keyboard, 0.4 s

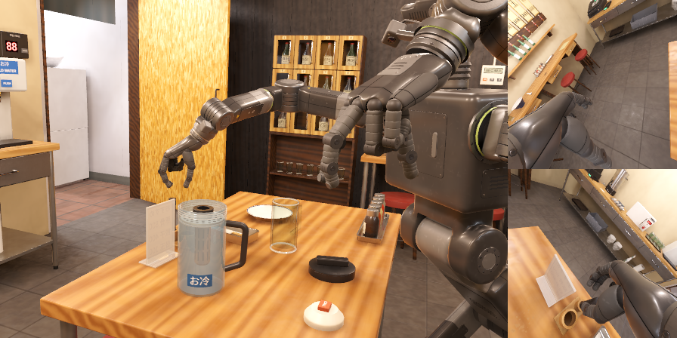R -201 283 1163, 0 100 -1, -100 0 1, 31, tips 16 24 125, 24 70 125, 6 69 125, -10 41 66, -21 39 59. L 141 95 487, 1 100 0, 92 0 40, 96, tips 15 12 123, 23 -106 124, 6 -106 125, -10 -40 66, -21 -39 60. Base. Camera 483, 1 20 98, 100 -4 0

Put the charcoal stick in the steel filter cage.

R> a23 f25 w50 e5 x1
